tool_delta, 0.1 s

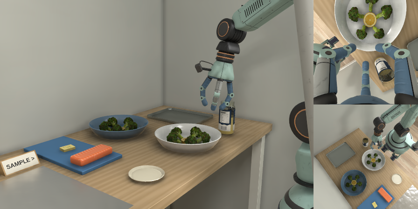R 195 248 1060, -20 98 -3, 18 6 98, 49, tips 0 -33 147, 28 16 147, -28 16 147. Base. Camera 1238, 0 23 97, 100 1 0

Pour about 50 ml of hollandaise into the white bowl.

R497509484493500530500t500501500i501501500m500500500
